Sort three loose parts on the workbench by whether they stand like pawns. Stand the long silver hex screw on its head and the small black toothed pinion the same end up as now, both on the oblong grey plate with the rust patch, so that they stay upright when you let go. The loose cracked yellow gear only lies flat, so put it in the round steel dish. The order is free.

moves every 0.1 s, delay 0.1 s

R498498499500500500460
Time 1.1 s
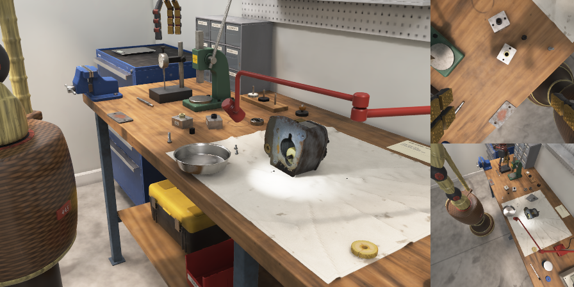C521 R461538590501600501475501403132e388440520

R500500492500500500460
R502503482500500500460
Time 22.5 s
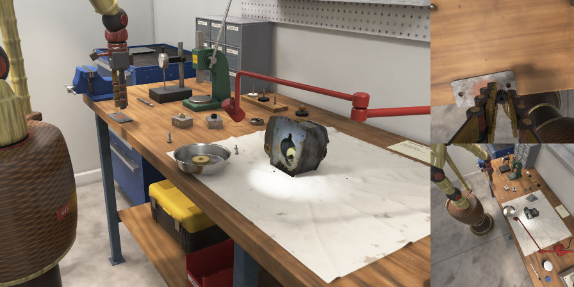C521 R418594598500600499544499410015e382452533

hold
R499499499
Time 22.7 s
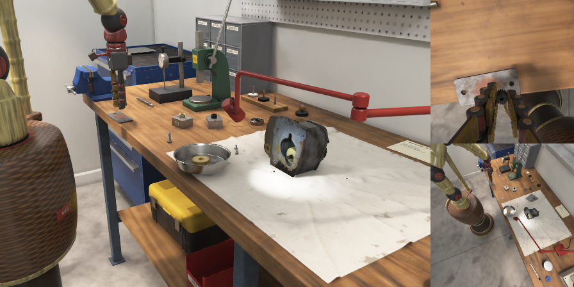C521 R417595599500600500544500410015e382452533

hold
hold
hold
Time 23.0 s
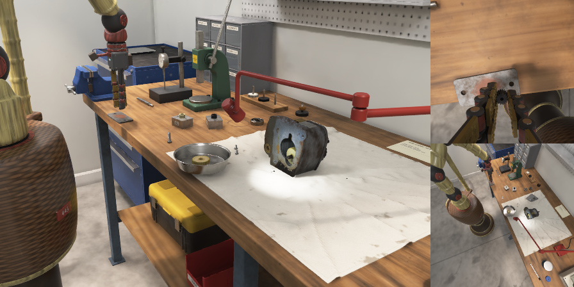C521 R417595599500600500544500410015e382452533

R498499499
hold
hold
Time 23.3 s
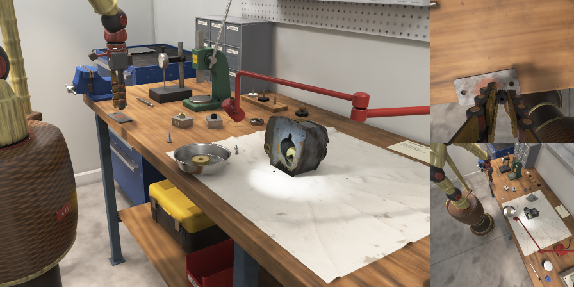C521 R417595599500600500544500410015e382452533

R499498500
hold
R499502500
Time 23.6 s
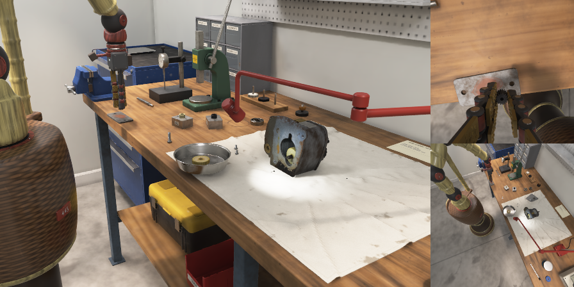C521 R417595599500600500544500410015e382452533

R499509501
R499514501
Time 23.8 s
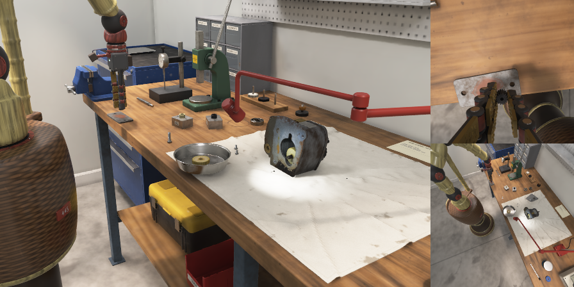C521 R417596599500600500544500410015e382452534

R499515501
R499513501501500499500
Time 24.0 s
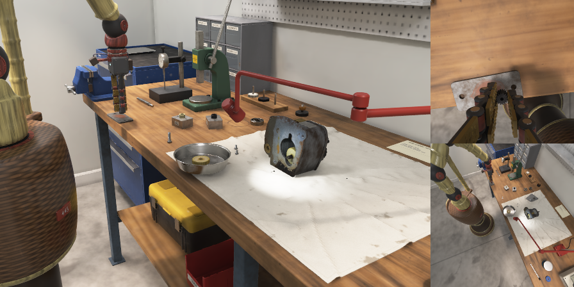C521 R417600600499600499544500410015e383454536

R499509499
R499504499
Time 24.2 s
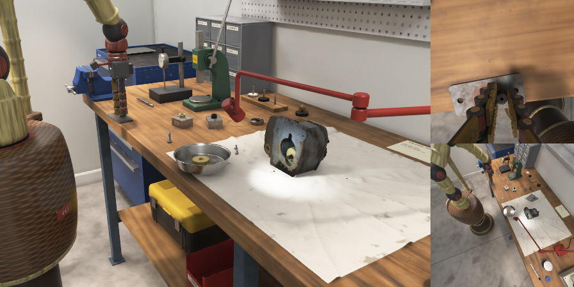C521 R417603600500600500544500410015e384456538

R499501499
R499499499500500500519
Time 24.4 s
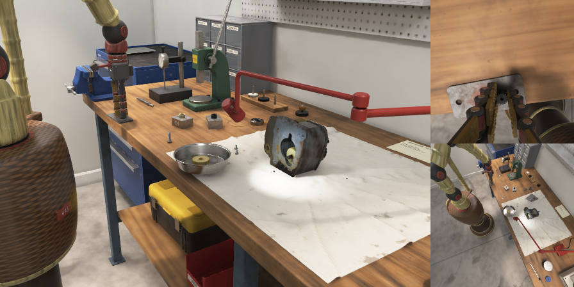C521 R417604600500600500544500410015e384456538

hold
hold
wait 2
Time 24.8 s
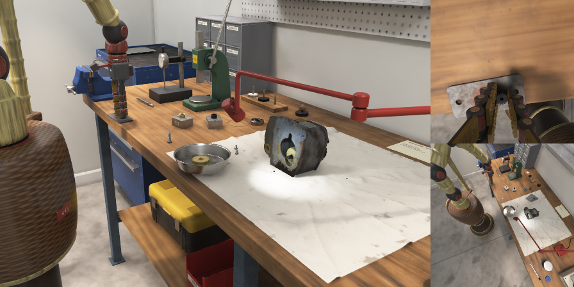C521 R417604600500600500544500410015e384456538

hold
hold
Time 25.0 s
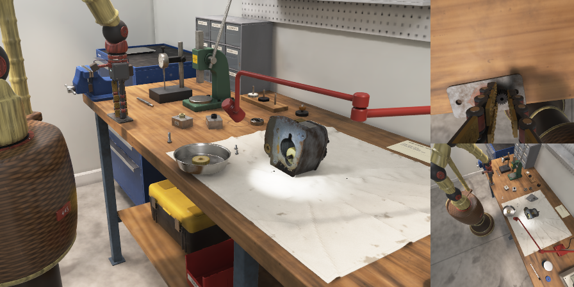C521 R417604600500600500544500410017e384456538

hold
hold
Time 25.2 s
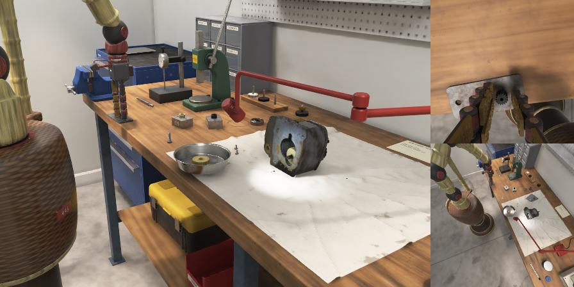C521 R417604600500600500544500410031e384456538

hold
hold
hold
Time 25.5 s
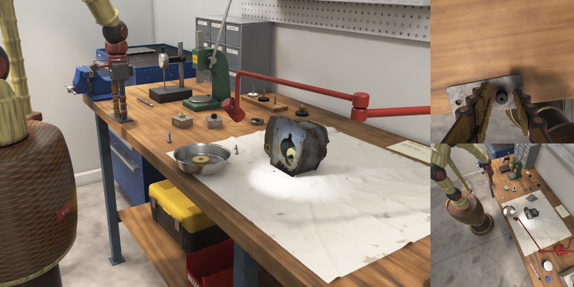C521 R417604600500600500544500410034e384456538

R500488498
R503478495500500500497
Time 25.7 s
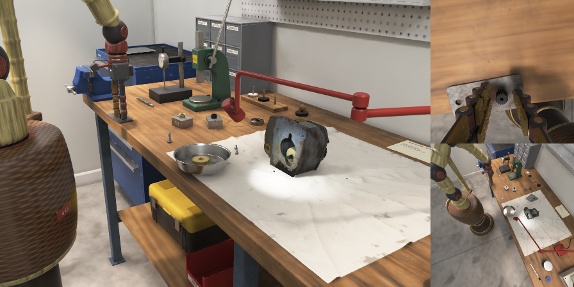C521 R417604600500600500544500410034e384456538

R512474484501499499500
R522478471501497497500
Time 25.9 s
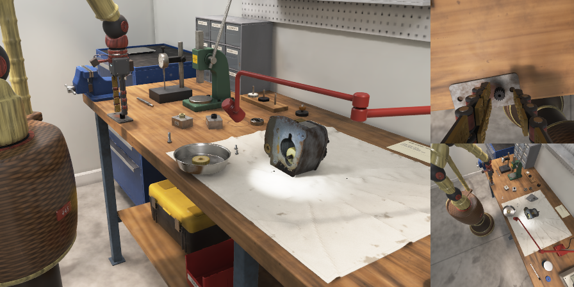C521 R419598598500600500544500410034e383454536

R530484463503495495500
R534491460503493493500
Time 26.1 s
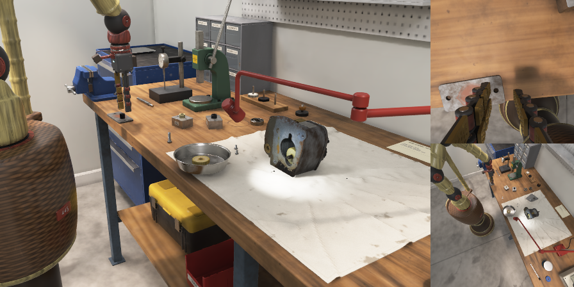C521 R424594591503600502547501412034e383451529

R535495458504491491500
R534496459505491490500
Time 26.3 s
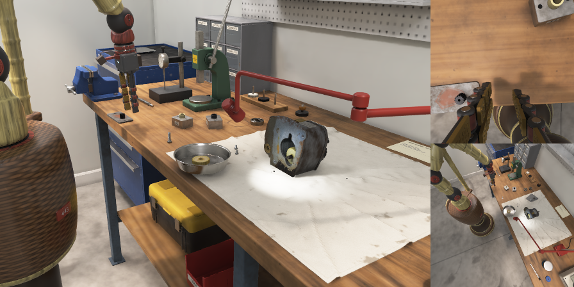C521 R432593582507600506552501414031e383449523

R534497458505491491500
R535497458505491491500
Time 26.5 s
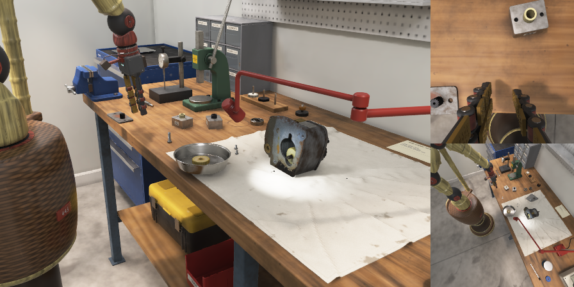C521 R440592574513598511557502418031e382447516

R535497458505491491500
R534496458505491492500
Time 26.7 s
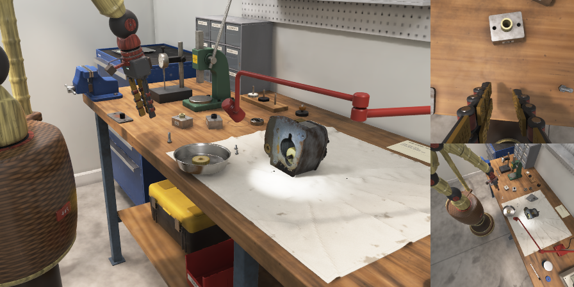C521 R448592565518597517563501422031e381447511

R534496460505492492500
R532497462505493493500
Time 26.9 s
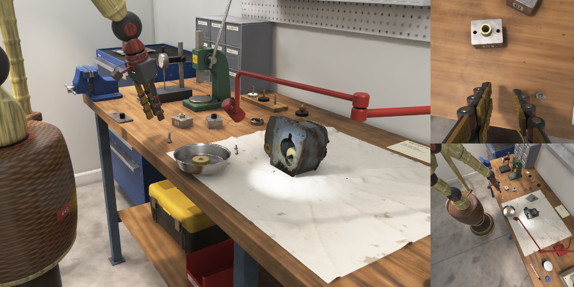C521 R456591556522595522568501427031e381447506

R524497470503496495500
R516498479
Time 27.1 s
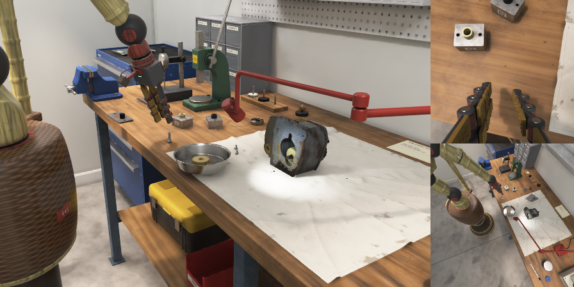C521 R462591548525593527572501430031e381449502

R507499490
R502499497
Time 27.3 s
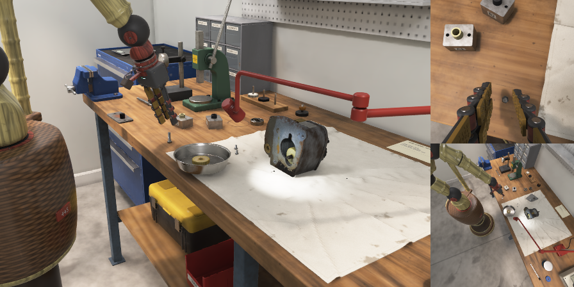C521 R465591545526593527572501430031e381450500

hold
hold
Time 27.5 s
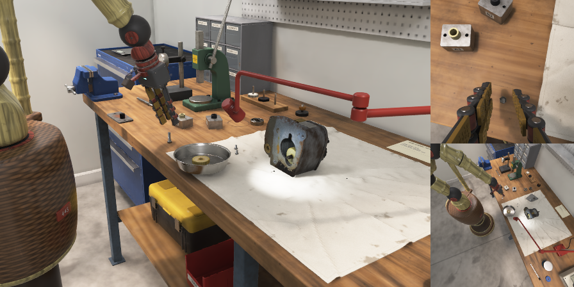C521 R466591545526593527572500430031e381450500

R499507498
R499516499
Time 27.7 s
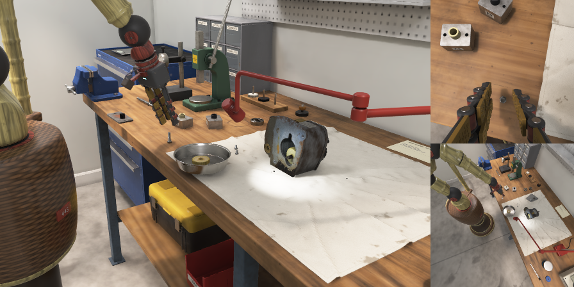C521 R466591544526593527572500430031e381450500

R499523499500499500500
R499523499500499500487
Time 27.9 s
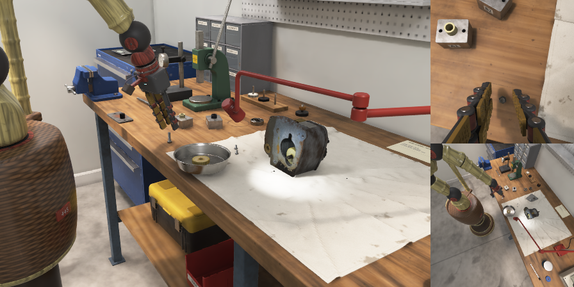C521 R466596544526593527572500430031e383452501

R498518498
R498511499
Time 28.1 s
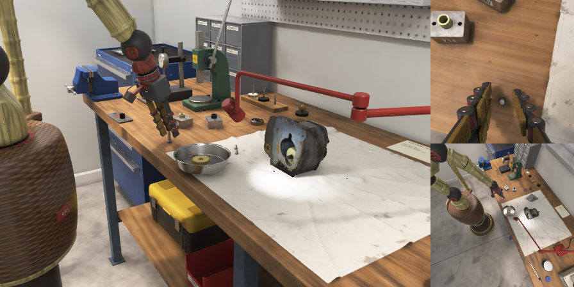C521 R466601544525593527572500431031e386455502

R498504499
hold
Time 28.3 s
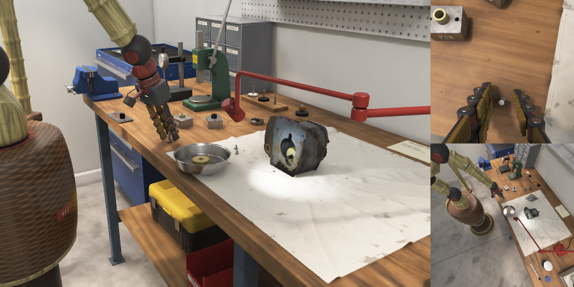C521 R465604544526593527572500431029e387457503

hold
R499499499500500500481
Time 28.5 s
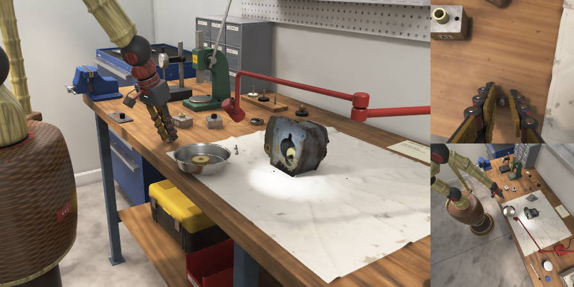C521 R466603544526593527572500431018e387458503

hold
hold
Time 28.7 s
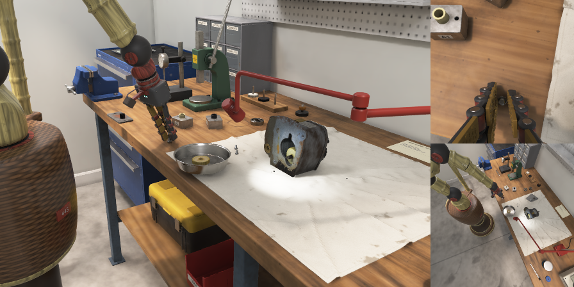C521 R466604544526593527572500431012e387458503

hold
hold
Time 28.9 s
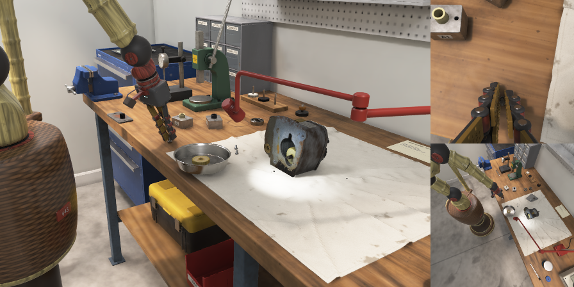C521 R466604544526593527572500431006e387458503

hold
hold
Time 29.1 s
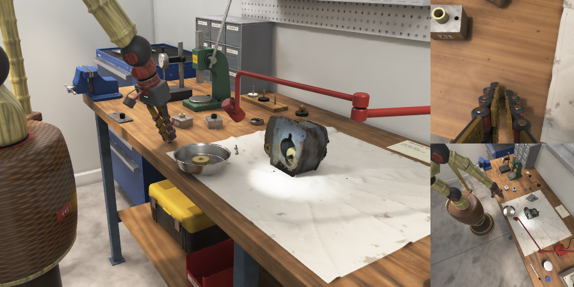C521 R466604544526593527572500431006e387458503

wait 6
R498489501
R496479503
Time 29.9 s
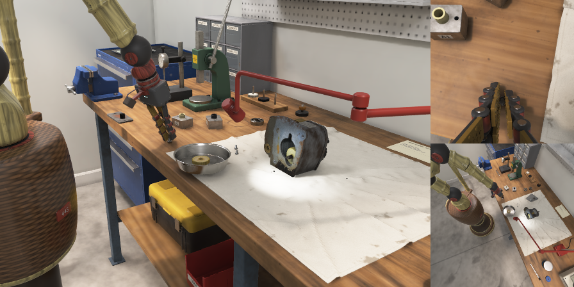C521 R466604544526593527572500431006e387458503

R487475513
R478478524
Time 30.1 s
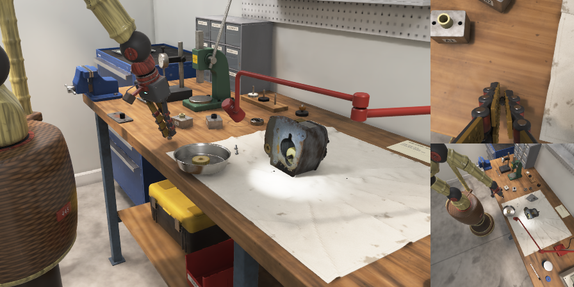C521 R465600545526593527572500431006e385455502

R472483533500498500500
R468489537500497500500
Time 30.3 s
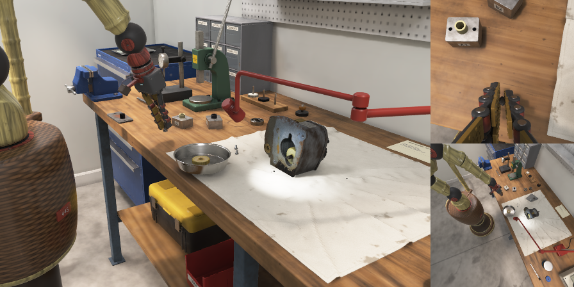C521 R461595550526593527572499431006e382451503

R467493538501496500500
R466495539501496501500
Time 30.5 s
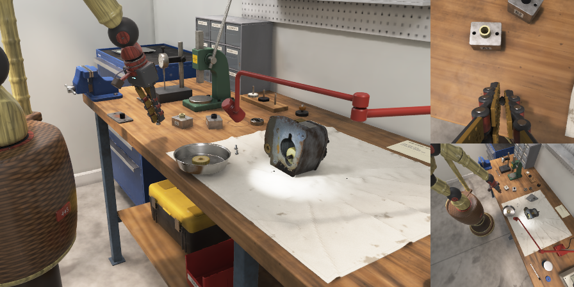C521 R454593558526593527573499432006e380448505

R466495539501496501500
R466495539501496501500
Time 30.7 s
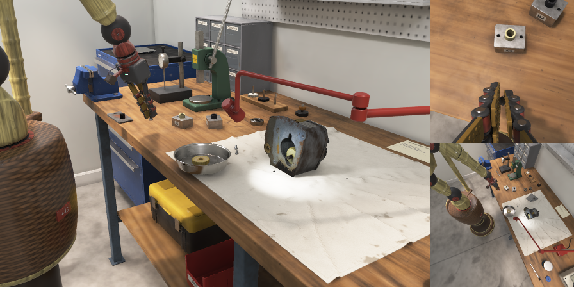C521 R447592566525593528575499434006e379446507

R466495539501496501500
R466495539500496500500
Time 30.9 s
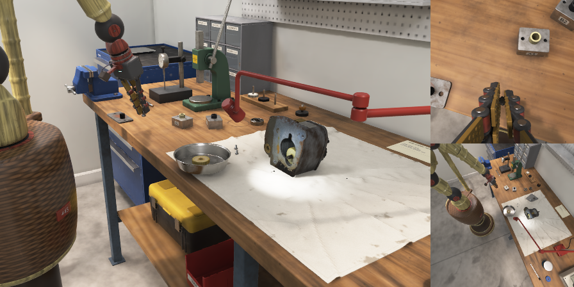C521 R440591575524593528577499436006e378444511

R465495540500496500500
R465495540501496500500
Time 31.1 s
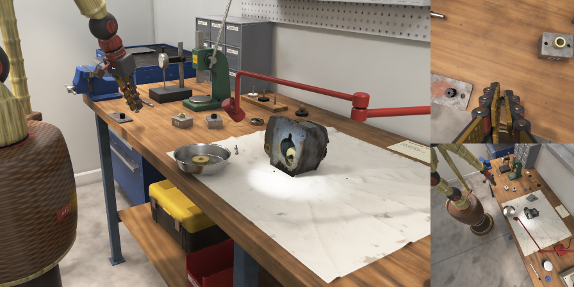C521 R433591583524593529579499438006e377443514

R465496540501496501500
R465498539501497501500
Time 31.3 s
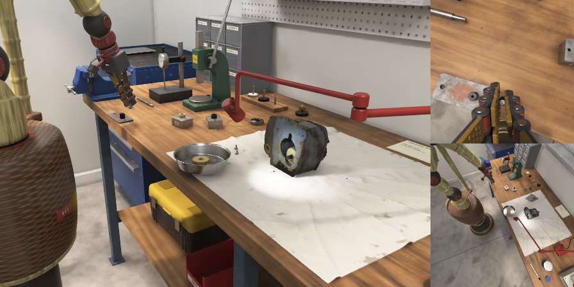C521 R426590592523593529580499440006e375444517

R469501536501497501500
R473504530
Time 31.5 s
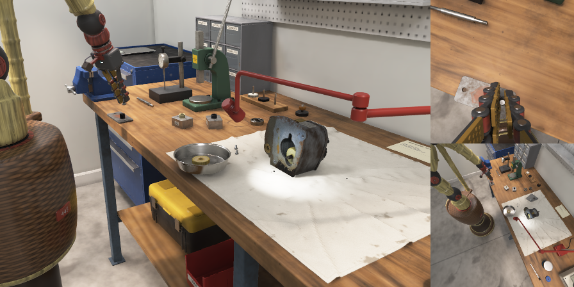C521 R418589601522593530582499442006e373445520

R482508520
R490510509501499500500
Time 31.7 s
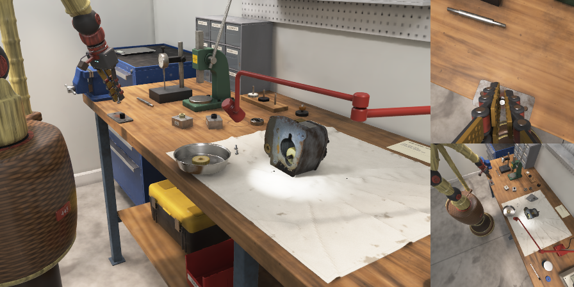C521 R412590608521593530582500443006e372447524

R496506502
R499501499
